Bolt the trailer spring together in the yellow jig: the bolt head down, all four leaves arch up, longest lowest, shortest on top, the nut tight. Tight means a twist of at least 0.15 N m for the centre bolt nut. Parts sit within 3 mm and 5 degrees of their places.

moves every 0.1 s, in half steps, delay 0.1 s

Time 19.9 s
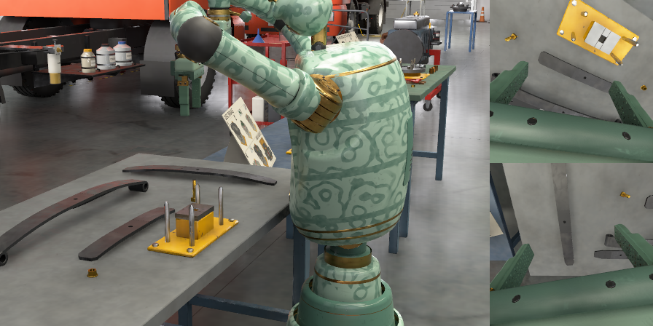C514 R482561794501600500483500401110e533528840 L467576698500600500483500401110e478527626

hold
R503492499 L503492499e508484502
R504478500e506478496 L503478499e524454501
R504466500e512460495 L504466500e532434503
R503466499e513454491 L503464499e528438503
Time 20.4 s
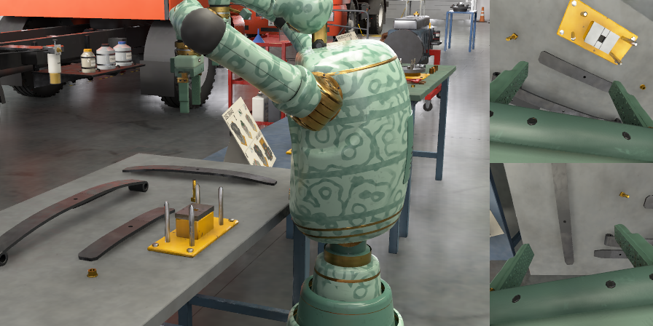C514 R482556794501600500484500401110e534524839 L468571698500600500483500401110e482519627

R500480500e510466494 L500478500e519458503
R496494500 L496494500e510480503
hold
L500500500
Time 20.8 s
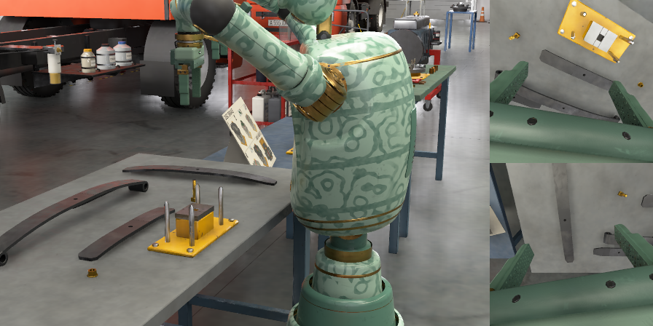C514 R482555794501600500483500401110e535519838 L467570698500600500483500401110e485513628

hold
hold
R502508501500506500500 L502512510500504500496
R500518504500514500494 L500526522500510500488
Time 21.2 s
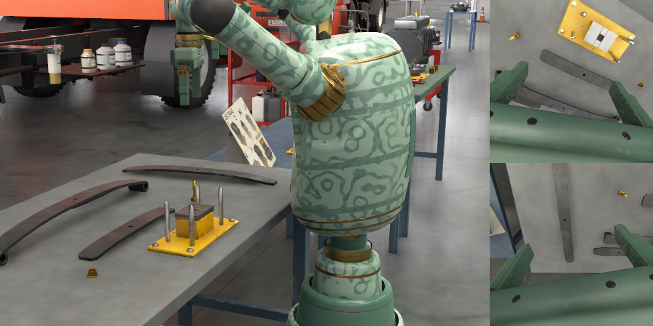C514 R482555794501600500482500402110e535520839 L467571699500600500482500402106e484514628

R499530506500522500500 L498544539500518500500
R500540509500528500490 L499556551500524500490
R499548511499532502500 L500566558500528500500
R499550511499536502486 L499570563502528501491
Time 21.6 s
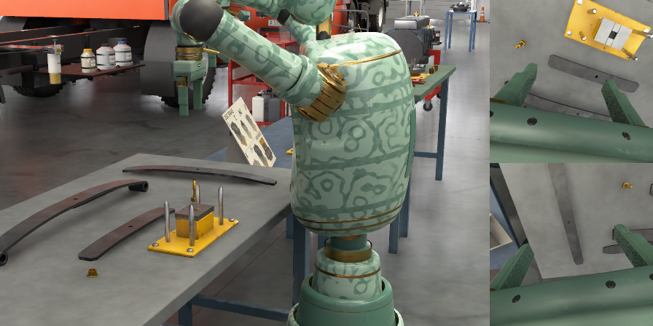C514 R482563796501600500464500407100e535525841 L467582708500600500467500406088e476519637

R499550511500536500500 L499572564502530501500
R499548511500536500495 L499574564502530501490
R497548510499534502500 L499574564502530501500
R500550509499534502496 L499574564502530501490
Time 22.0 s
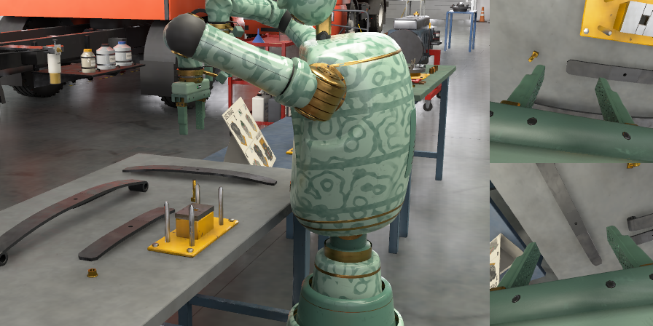C514 R481574798500600500441500419091e535531844 L466597722500600500448500415069e469530650

R500550509500536500500 L499572564501530503500
R499550511500536500496 L499574564501530503491
R499550511500536500500 L498574566502530501500
R499550511500534500496 L497572563500530500493
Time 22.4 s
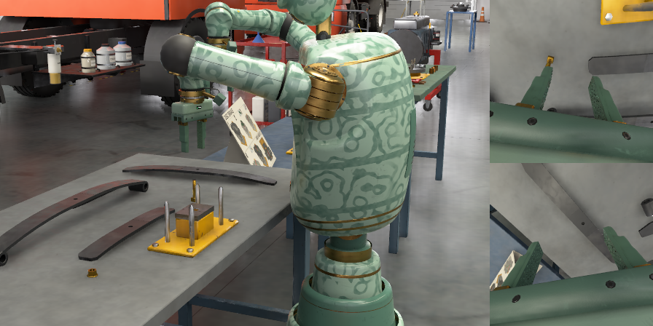C514 R481585800500600500422500437083e536537847 L466613735500600500431500428050e465542665

R498546508499532502500 L498566557500528500500
R498538508499528502500 L500556549502522501497
R500526504500520500500 L500540536501516503500
R501516503502514501500 L498526521501510503500
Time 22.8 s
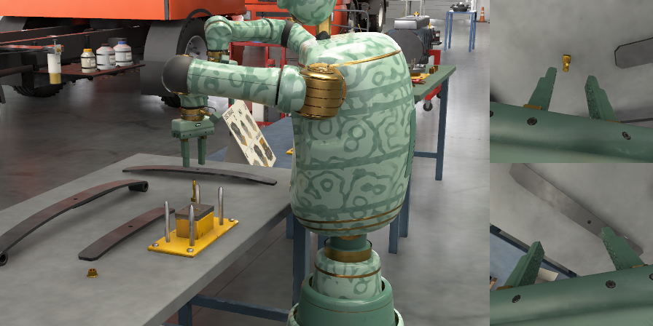C514 R480593802500600500411500454079e536541848 L465625746500600499420500440040e465553676

R502508501 L500512509502506501500
hold
L500498500
hold
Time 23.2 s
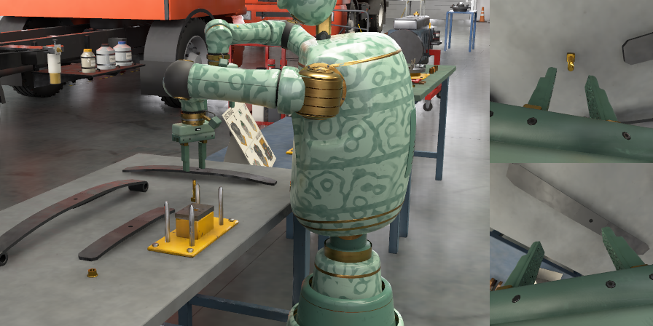C514 R480594802500600500410500457079e536542848 L465626747500600500418500443040e465554677

hold
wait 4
L500500500500492500500
L500504500500484500500
L502506501500476500500
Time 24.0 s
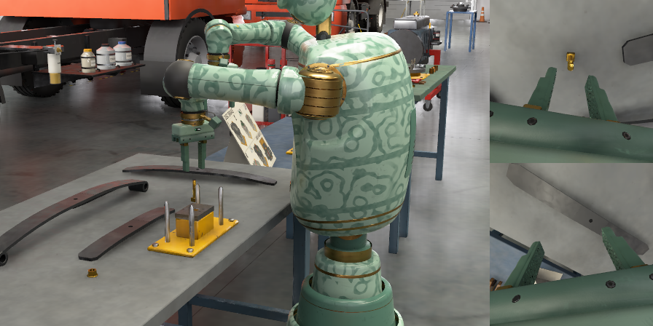C514 R480594802500600500410500457079e536542848 L465627747500600500422500438040e465554677

L502508501499470502497
L502508501499466502500
L500510500500464500500
L500512500502462501500
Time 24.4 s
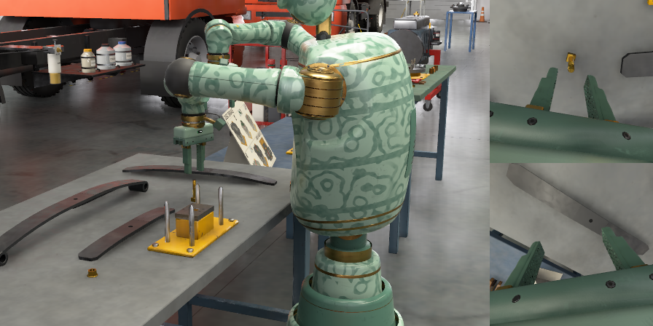C514 R480594802500600500410500457079e536542848 L465629748500600500438499421037e466553678

L500514500502464501500
L502516501500468500500
L502522501500474500497
L503530499500486500500
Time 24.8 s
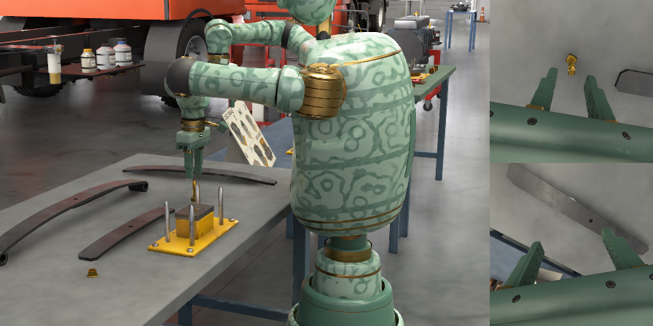C514 R480594802500600500410500457079e536542848 L465632748500600500458500409034e466554679

L501536498
L501534498
L500528500
L502516501
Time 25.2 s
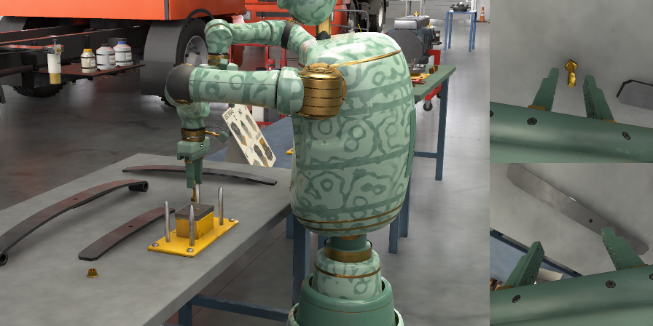C514 R480594802500600500410500457079e536542848 L465640748500600500460500408034e466558680

L500506500
hold
L501498498500500500466
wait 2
L500500500
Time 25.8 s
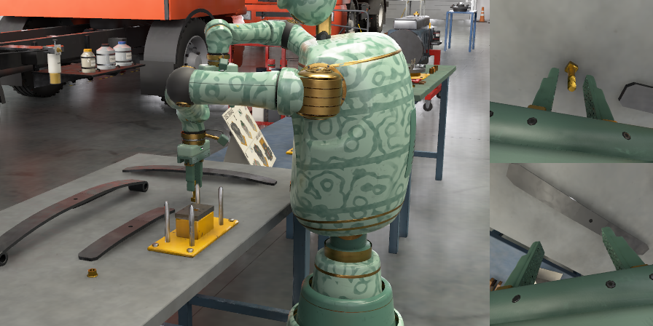C514 R480594802500600500410500457079e536542848 L465640748500600500460500408034e466559680

hold
hold
hold
hold
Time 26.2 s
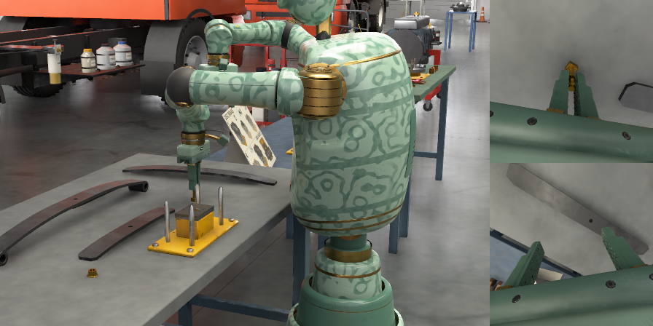C514 R480594802500600500410500457079e536542848 L465640748500600500460500408009e466559680

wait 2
L500480500
L500456500
L501426498
L503408495
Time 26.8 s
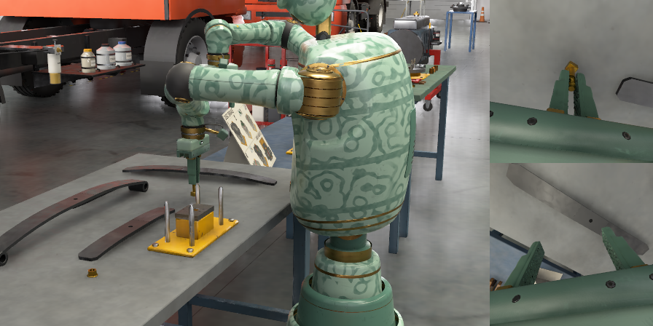C514 R480594802500600500410500457079e536542848 L465632748500600500460500408009e466553679

L503396486500506500500
L503396472500514500500
L504408453498522499500
L505424433498530499500
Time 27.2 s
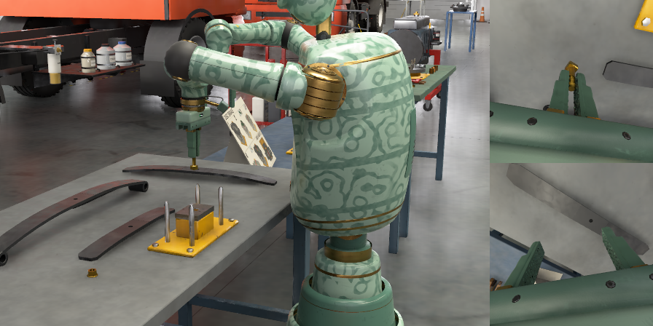C514 R480594802500600500410500457079e536542848 L465612742499600501452500412009e466540671

L506448422498536499500
L506468418499538497500
L508486419499538497500
L507496416498538499500
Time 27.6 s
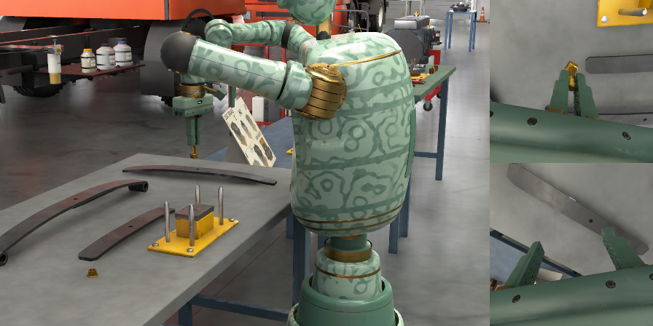C514 R480594802500600500410500457079e536542848 L467604726500600501431500427009e466537654

L507504416498538499500
L507508416498538499500
L508512419498538499500
L507516416498540499500
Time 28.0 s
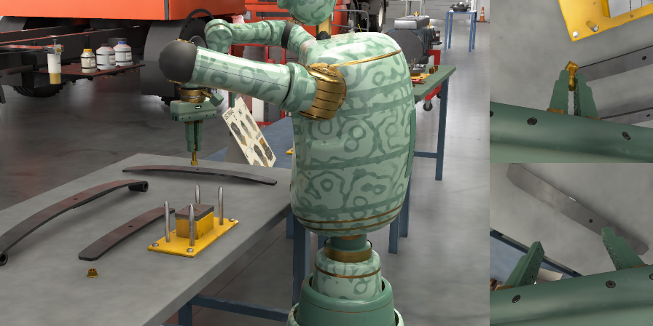C514 R480594802500600500410500457079e536542848 L468606709499600501414500449009e467541636

L507520416498538499500e519542418
L507524416498538499500e525544421
L507528416498538499500e532540420
L508532419498538499500
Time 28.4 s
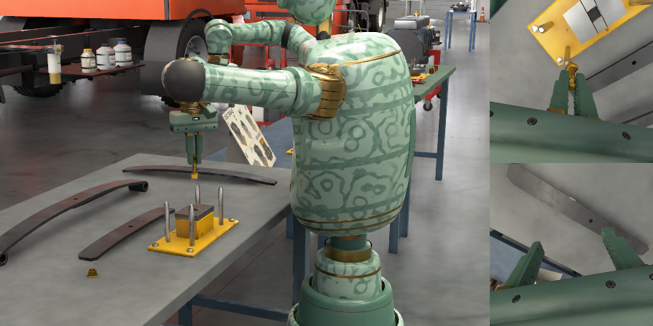C514 R480594802500600500410500457079e536542848 L469610692500600500403500474009e473549619

L508534423500536500500
L506532431500532500500
L504524448500524500500
L503514468498514499500
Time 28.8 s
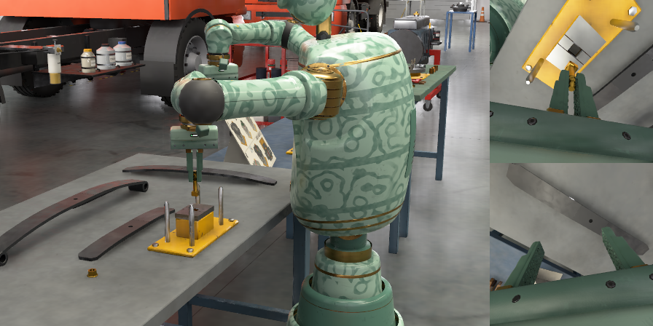C514 R480594802500600500410500457079e536542848 L470617677500600501400500498009e482556606

L503506486498506499500
hold
hold
hold
L498510499500504500500
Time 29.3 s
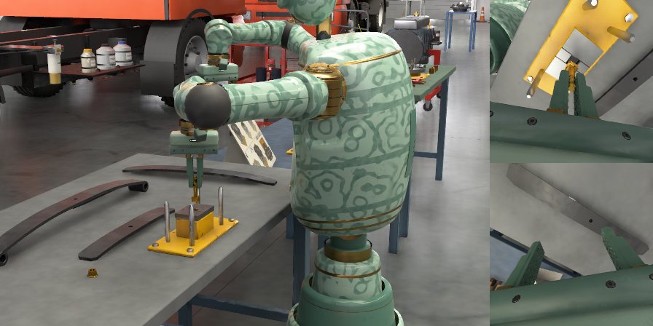C514 R480594802500600500410500457079e536542848 L470618676500600500400500499009e483557604

L496520500500506500500
L496522500
L498520499
L501518498
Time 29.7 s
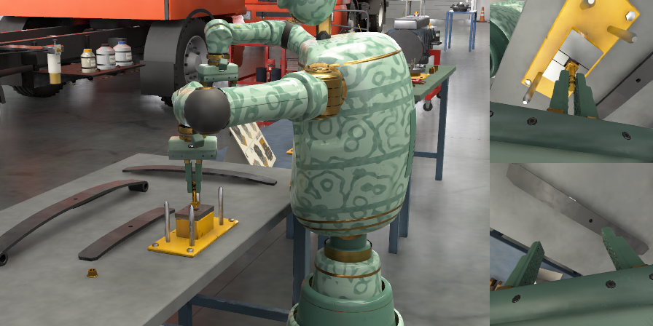C514 R480594802500600500410500457079e536542848 L469622676500600500400500502009e482560605

L503518499
L500518500
L500516500
L500510500
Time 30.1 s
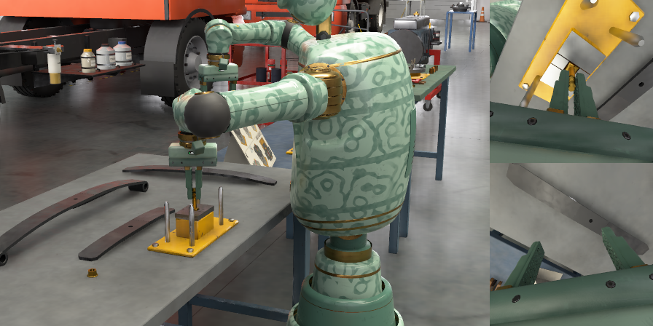C514 R480594802500600500410500457079e536542848 L469626675500600500400500502009e482562605

hold
hold
hold
L502504501500500500525
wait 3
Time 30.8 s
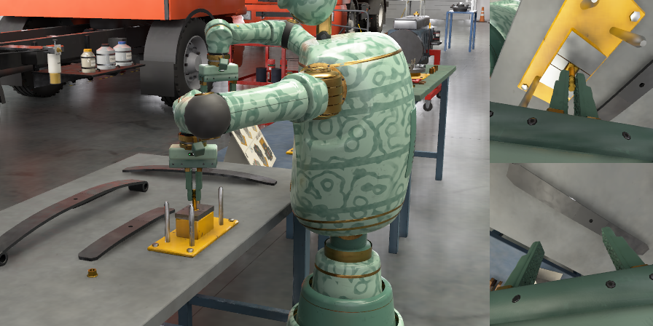C514 R481594802499600500410500457079e536542848 L469626675500600500400500502009e482562605

hold
hold
R496500495500504500500 L501486498
R486506488499510502500 L501468498
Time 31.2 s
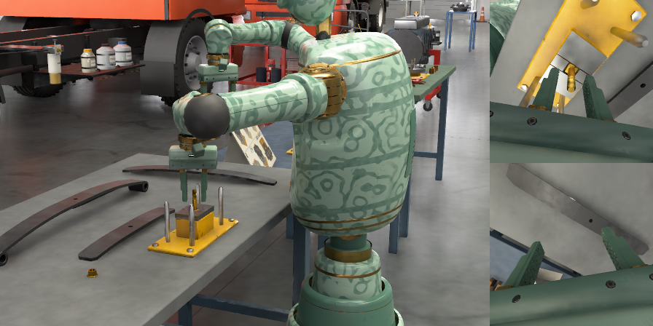C514 R480594802500600500410500457079e536542848 L470627676500600500400500502034e482562605

R471516478498518504500 L491446504501502503503
R457524469497524505500 L474430516501506503500
R447528464496530507500e450504479 L449438530500512504507
R441530461498534508500e446502475 L425468545499516506500
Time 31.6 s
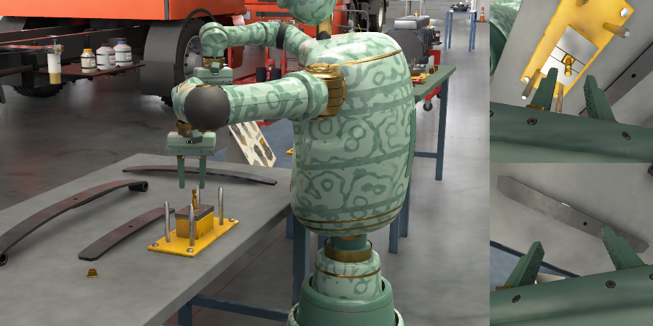C514 R473598797497600499405497470079e527542845 L466615677498600500400498505044e480555607

R440532460498536508500 L409496555501520507507
R439534457498536508500 L403508558502522510500
R439532457497536510500 L402510560502522510507
R439530457499536511500 L402510560502520510500
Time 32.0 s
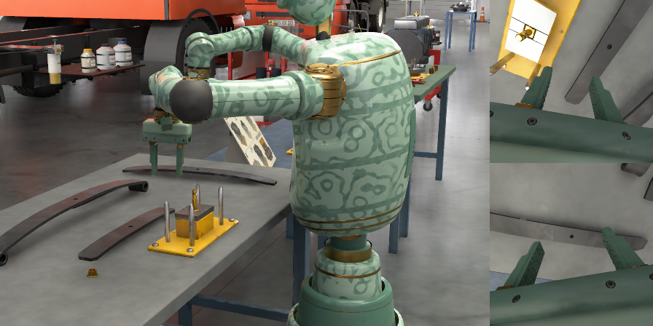C514 R461605788492600500400492496079e515545838 L447613689494600501402493519058e471557621

R440530460500536509500 L405512559503520511507
R440532460502536510500 L405512559503520511500
R440532460502536510500 L402512560503522511507
R440532460502536510500 L402512560505522512500
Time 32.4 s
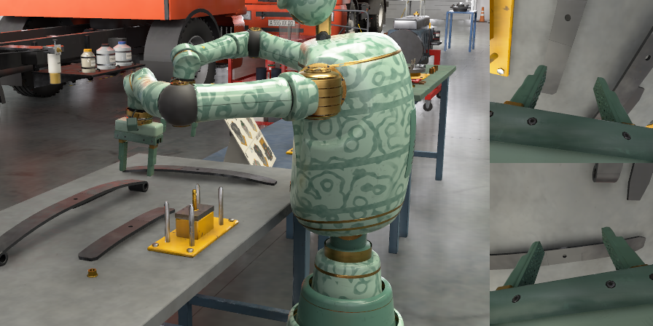C514 R448611780487599503403487521079e504548829 L427616701489599504406488533072e465562636

R443530462502534510500 L406512557505520512506
R448526465503530508500 L415510553503518511500
R458520472501526507500 L431508543503516511500
R472514481502518505500 L451504531503510508500
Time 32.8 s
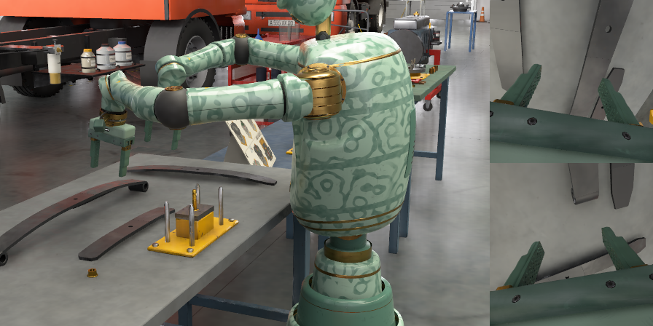C514 R437618772484598508412482543079e495552818 L408618713484598509413482546078e463566653

R483508489503510504500 L472502515502506505500
L490500506
L497502501501500503503
R502498501499500502500
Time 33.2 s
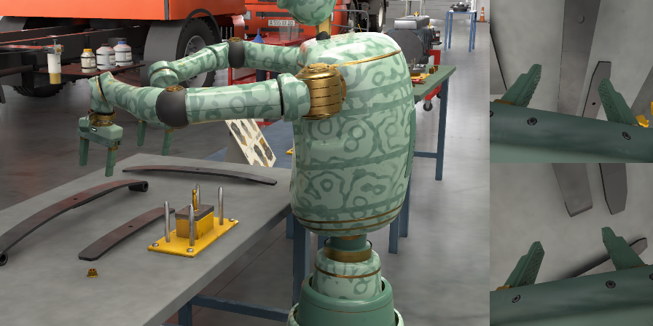C514 R434619770483598510415480548079e493553815 L403618715482598510415479549078e463567657

hold
hold
hold
B501501501
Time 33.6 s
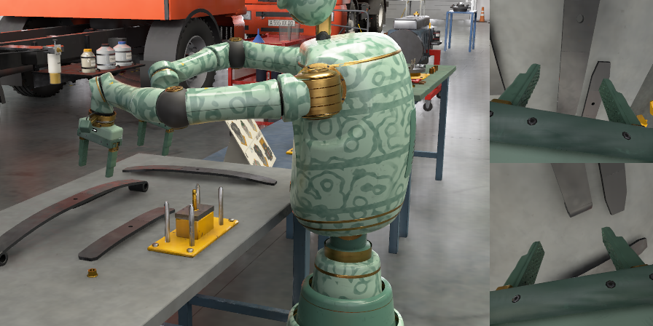C514 R434619770482598510415479549079e494553816 L403619716482598510415479549081e463567657

B504503503
B508506507
B511510511
B514513514
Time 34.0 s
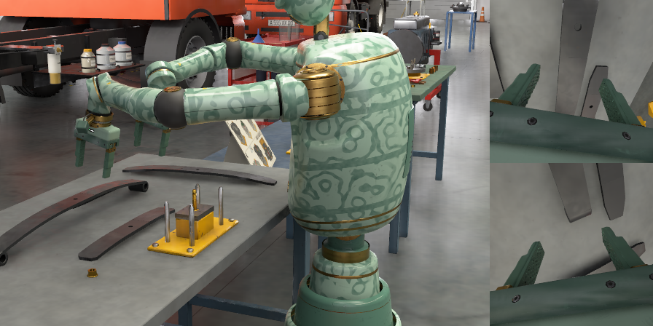C514 R430619766482598509414479547079e488553812 L400619711481598510414479547081e461567653

B517514516
B520516517
B520516518
B519517518
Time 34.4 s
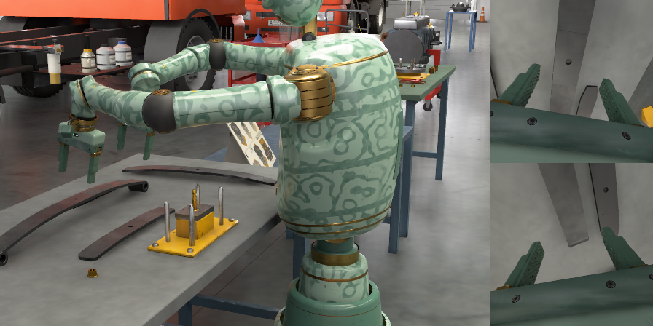C514 R418619754481598509412479543079e475553803 L391619697481598509412479543081e455567643

B517515517
L504496500 B516513514
B514511512
B510508508
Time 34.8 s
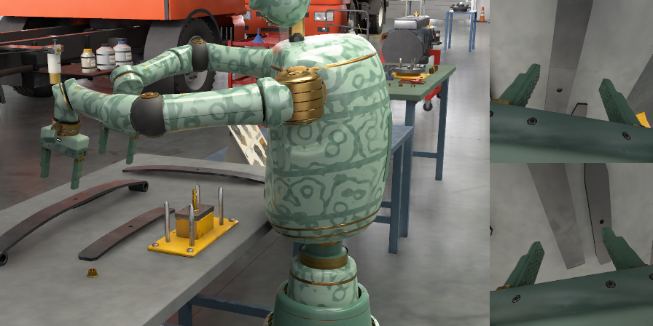C514 R409619743481598508410479539079e464553795 L385619685481598508410479539081e451567633

B505505505
hold
hold
hold
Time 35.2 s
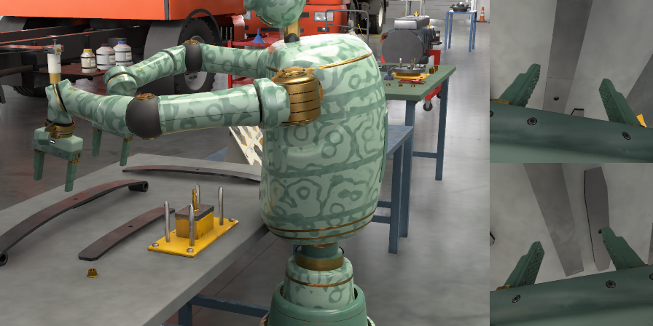C514 R408619740481598508410479538079e462553793 L384618682481598508410479538081e450567631

hold
hold
hold
hold
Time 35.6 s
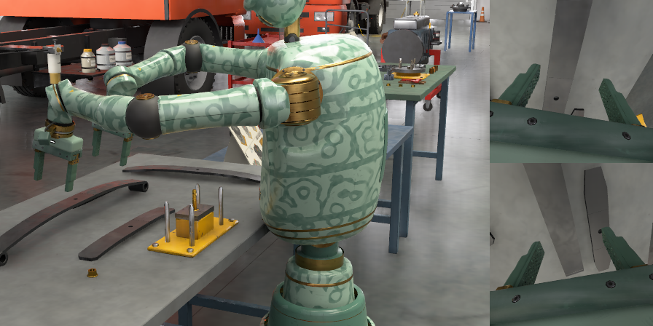C514 R408619740481598508410479538079e462553793 L384619683481598508410479538081e450567631

hold
hold
R500514487 L497514487
R497532471 L494530472500500500497
R492554458 L488552458
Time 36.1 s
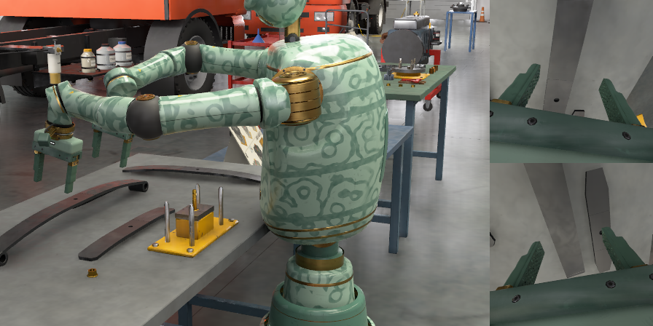C514 R408623738481598508410480538079e461555790 L383622680481598508410479538078e450569630

R490564454502500501495 L484562456500500500496
R490568466 L487566469
R490560484499500502494 L488558487
R492548498 L491546500
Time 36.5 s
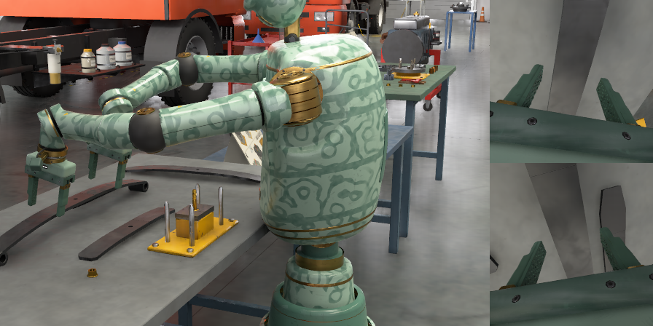C514 R405636731481598508410479538072e458563782 L380635673481598508410480538074e451576630

R494534504 L494532504
R496518503 L497518501
R500506500
hold
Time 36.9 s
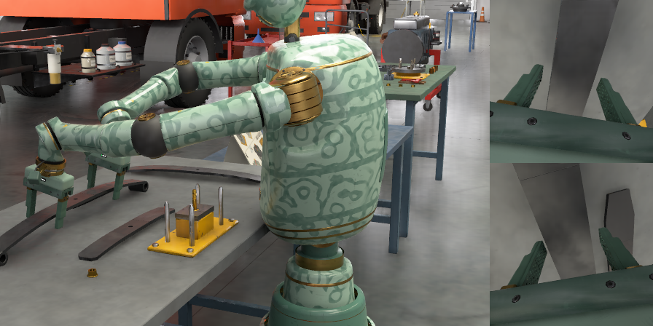C514 R404641731481598508410479538072e458567782 L379640674481598508410479538074e452578633

R502498501500500500460 L503498499500498500460
R502498501500500500460 L501498498500498500460
R502498501500500500460 L500498500500500500460
R503498499500500500490 L500498500500500500490
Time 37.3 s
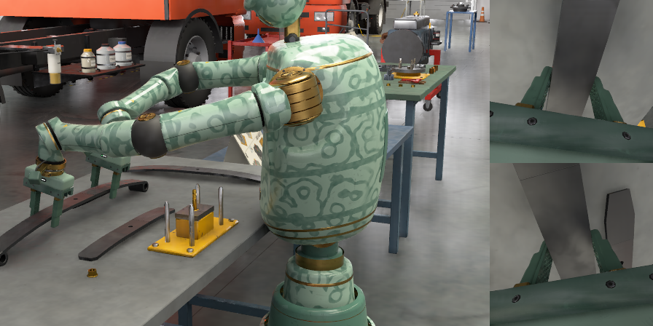C514 R404641731481598508410479538050e458567782 L379640674481598508410479538050e452578633

R503498499500500500490 L500498500499500502490
R503498499500500500490 L500498500499500502490
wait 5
R503482499 L500484500
R503464499 L502466501
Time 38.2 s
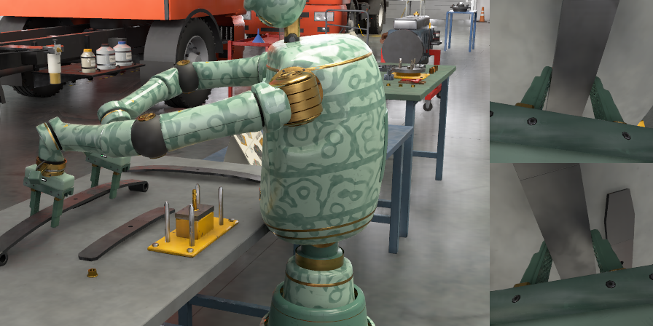C514 R404641731481598508410479538050e458566782 L379640674481598508410479538050e452578632

R510436503 L511440501
R524420506 L527422505
R553416511499498502500 L553426511e503464450
R572430517 L575432516500502500500
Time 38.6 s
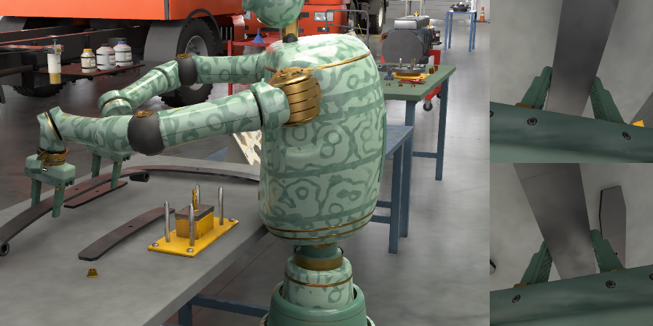C514 R407630732481598508410479538050e459558787 L382630675481598507409479537050e452573625

R585446519500496500500 L589444519500500500500
R586458521 L591452520
R578464519 L582464519
R566470516500498500500 L569470515
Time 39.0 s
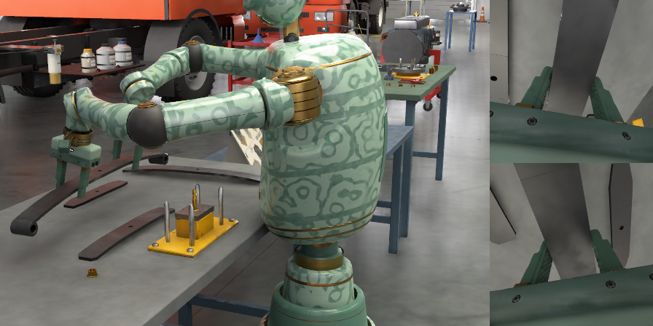C514 R425620737480598508409479537050e465552798 L401620679480598507409479535050e454568616

R548476511500498500500 L551476510
R530482507 L533480506500502500500
R516486504 L517484502
hold
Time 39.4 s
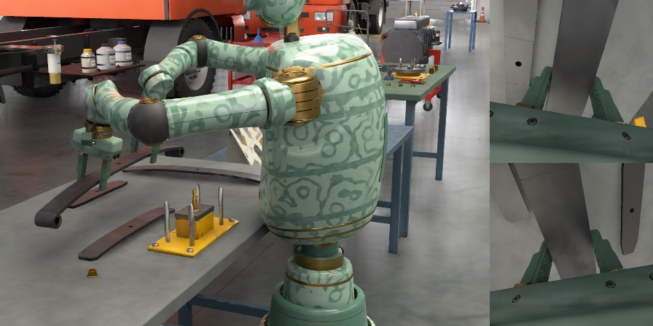C514 R432618739481598507409479536050e467550802 L408618680481598507408480535050e454566613

L504488500
hold
hold
B495504500
B486510500
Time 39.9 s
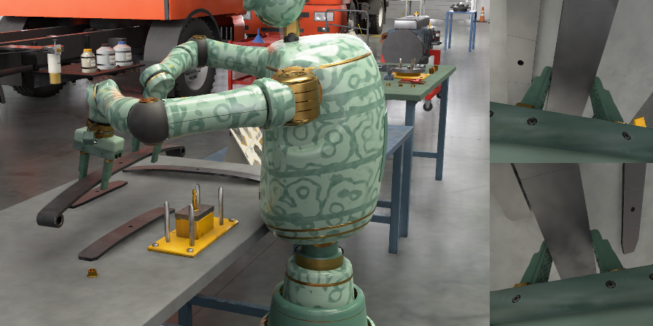C514 R432618739481598507409479536050e468550801 L408618681481598507408480535050e455566613

B476517499
B469523499
R508488497 B463529499
B459531499
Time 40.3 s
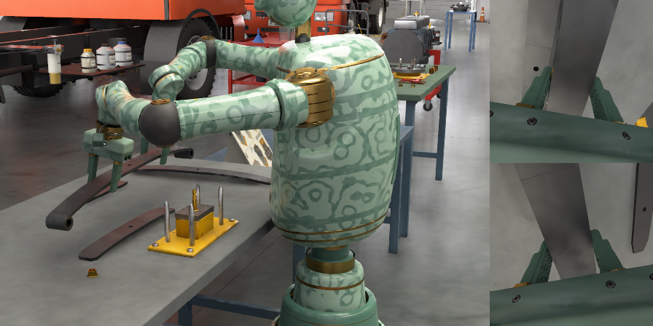C514 R443618731481598507409479537050e480550792 L418618673481598507409480535050e467566603

B457531499
B459530499
B464527499
B470522500
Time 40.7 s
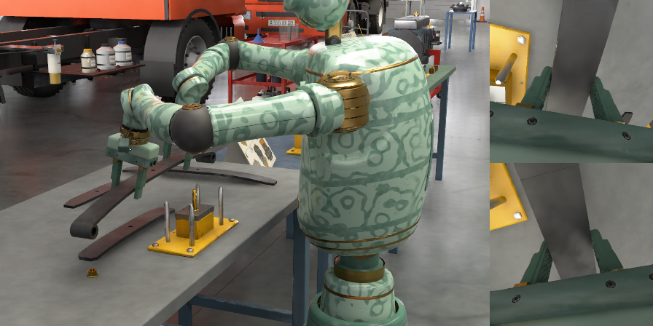C514 R461617716480598507409479537050e496550779 L437618658480598507409479535050e482566590

B479515500
B489508500
hold
hold
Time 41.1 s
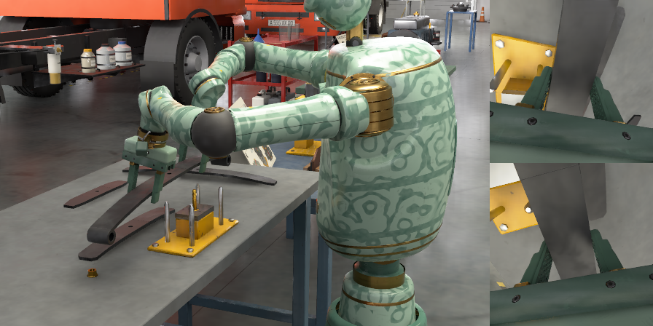C514 R467617711481598507409479537050e501550774 L442618653481598507409479535050e488566586

L502492501502504501500
hold
hold
hold
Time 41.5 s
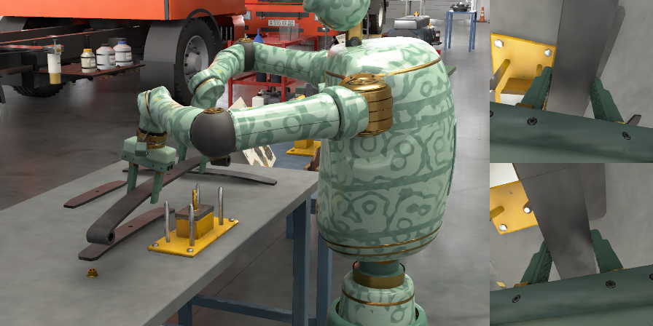C514 R466618711481598508409479537050e501550774 L442618653481598508409479535050e488566586

hold
hold
hold
R524492492 L522494491500502500500
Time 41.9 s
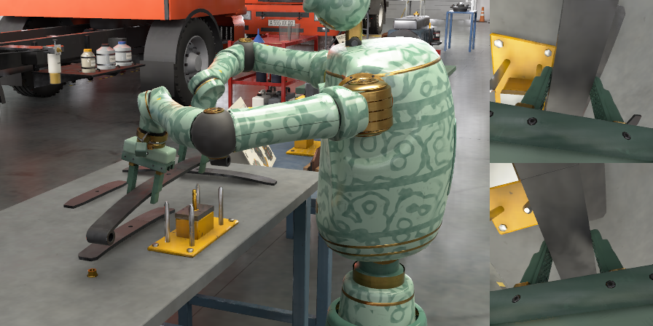C514 R466618711481598508409479537050e501550774 L442618654481598508409479535050e488566586

R545498482500500500500 L542498483
R564500472 L563500474
R574502470500500500500 L573502472
R562502475 L563502478
